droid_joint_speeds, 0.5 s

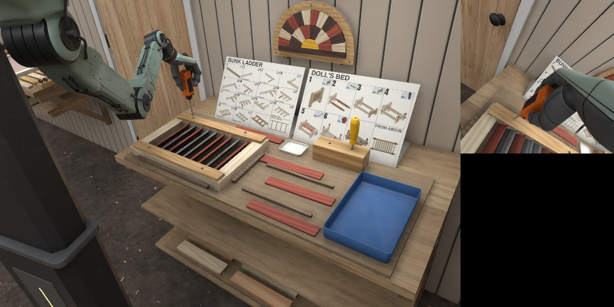R joints -17 38 74 -19 -79 29, 793 169 1056, 1 -1 -100, 97 -24 2, 36, tips 19 30 148, 28 84 150, 5 85 150, -16 78 145. Torso joints 770. Camera -413 -659 1642, 73 40 -56, 41 -91 -12

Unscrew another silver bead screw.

[0.00, -0.02, -0.12, -0.01, 0.12, 0.04, 0.82, 0.000, 0.000, 0.000, 0.000, 0.000, 0.000, 0.000, 0.000, 0.000, 0.000, 0.000, 0.000, 0.000]
